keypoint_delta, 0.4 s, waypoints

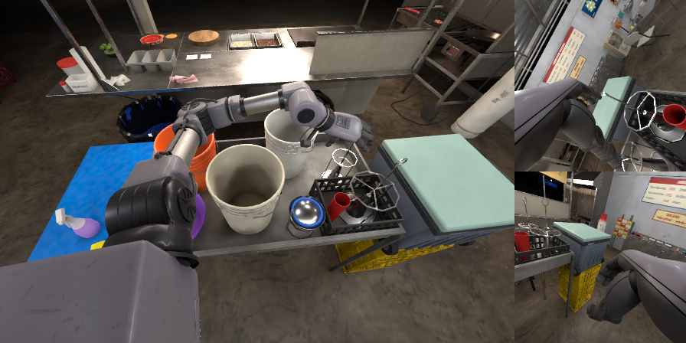R 377 589 -223, -4 90 43, 85 -20 49, 44, tips 15 17 124, 23 76 125, 5 76 125, -13 76 122, -34 77 109. L 292 452 429, 42 87 28, -88 30 38, 96, tips 15 12 123, 26 -105 124, 5 -106 125, -16 -106 122, -40 -102 103. Base. Head 79 54. Camera 893, 0 81 58, 100 0 0

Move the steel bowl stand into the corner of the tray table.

R500500500t500500500i500500500m500500500r500500500l500500500 L500500500 B502487595
